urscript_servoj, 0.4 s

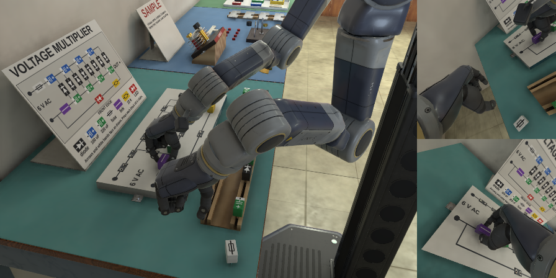R joints -37 37 -33 53 -16 -71 71, 471 163 44, 0 -1 -100, 100 -3 0, 10, tips 16 28 124, 16 63 125, 7 45 63, -10 43 56, -22 42 51. L joints 14 1 41 113 30 -90 -49, 342 401 135, 1 0 -100, -100 0 -1, 29, tips 15 -16 125, 15 -77 125, 7 -44 74, -10 -40 66, -21 -39 59. Torso joints 667. Base. Camera 199 811 583, 19 -80 -57, -97 -23 0
servoj([-0.6402, 0.6526, -0.5734, 0.9188, -0.2726, -1.2440, 1.2381]) # right
rq_move(228) # right
set_thumb([0.016, 0.028, 0.124]) # right
set_index([0.016, 0.063, 0.125]) # right
set_middle([0.007, 0.045, 0.063]) # right
set_ring([-0.010, 0.043, 0.056]) # right
set_little([-0.022, 0.042, 0.051]) # right
servoj([0.2502, 0.0141, 0.7128, 1.9672, 0.5156, -1.5686, -0.8543]) # left
rq_move(178) # left
set_thumb([0.015, -0.016, 0.125]) # left
set_index([0.015, -0.077, 0.125]) # left
set_middle([0.007, -0.044, 0.074]) # left
set_ring([-0.010, -0.040, 0.066]) # left
set_little([-0.021, -0.039, 0.059]) # left
set_torso([0.667])
set_base([0.000, 0.000, 0.0000])

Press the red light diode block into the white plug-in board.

servoj([-0.5892, 0.5747, -0.5755, 1.1559, -0.2908, -1.3852, 1.1697]) # right
rq_move(201) # right
set_thumb([0.016, 0.022, 0.124]) # right
set_index([0.016, 0.072, 0.125]) # right
set_middle([0.007, 0.043, 0.070]) # right
set_ring([-0.010, 0.041, 0.061]) # right
set_little([-0.022, 0.040, 0.055]) # right
servoj([0.2502, 0.0129, 0.7128, 1.9688, 0.5163, -1.5687, -0.8538]) # left
set_index([0.015, -0.078, 0.125]) # left
set_middle([0.007, -0.044, 0.075]) # left
set_ring([-0.010, -0.040, 0.065]) # left
set_base([0.000, 0.000, -0.0001])
